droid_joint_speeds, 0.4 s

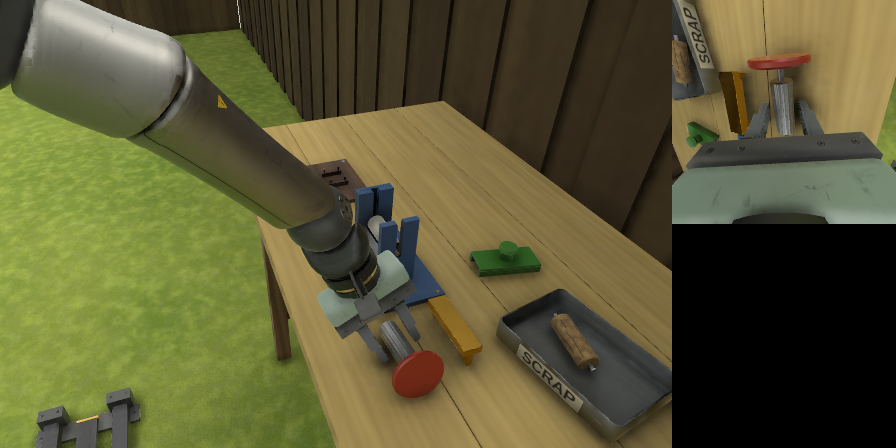R joints 16 47 23 99 -73 28 -31, 666 -33 26, 41 -20 -89, -91 -7 -40, 41. Torso joints 518. Base. Camera 453 -414 544, 26 76 -60, 95 -33 -1

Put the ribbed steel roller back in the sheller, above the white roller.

[0.00, 0.00, 0.00, 0.00, 0.00, 0.00, 0.00, 0.99, 0.000, 0.000, 0.000, 0.000]
